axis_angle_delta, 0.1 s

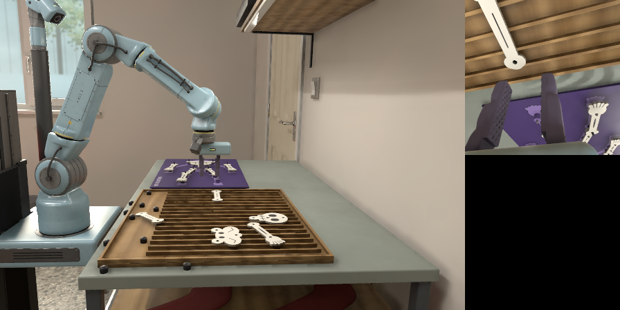R 492 -72 939, 0 0 -100, -100 1 0, 33. Base. Camera 495 -1087 1173, 8 98 -18, 100 -7 2

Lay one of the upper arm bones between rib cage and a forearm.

position: 2.0 -4.5 -0.1; rotation: -0.69 -0.41 0.60 0.4
